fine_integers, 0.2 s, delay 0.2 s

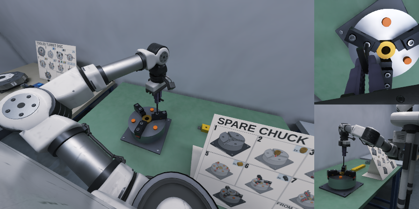R 621 167 257, 0 -1 -100, -94 33 0, 8. Base. Camera 247 29 614, 67 25 -70, 35 -94 0
62103,16699,25667,18144,-25602,67,765,0,0,0

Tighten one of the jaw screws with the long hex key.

61899,16905,25564,7213,-30530,20,0,0,1,-1
